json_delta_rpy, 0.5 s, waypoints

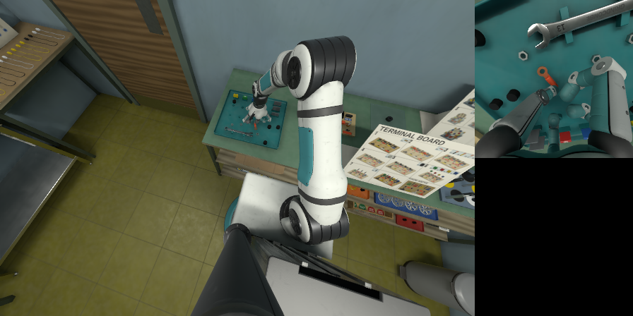R 539 252 29, 0 0 -100, 94 34 0, 21, tips 0 2 146, 25 -8 109, 16 22 108, -16 22 108, -26 -9 108. Base. Camera -4 204 818, 35 10 -93, 28 -96 0

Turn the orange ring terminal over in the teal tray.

{"arm": {"position": {"x": -5.4, "y": 12.4, "z": -1.4}, "thumb": {"thumb_x": 0.0, "thumb_y": -3.8, "thumb_z": 1.5}, "index": {"index_x": 0.1, "index_y": -0.1, "index_z": -0.1}, "middle": {"middle_x": -0.6, "middle_y": -0.2, "middle_z": 0.1}, "ring": {"ring_x": 0.3, "ring_y": 0.3, "ring_z": 0.5}, "little": {"little_x": -0.1, "little_y": -0.1, "little_z": -0.1}}}
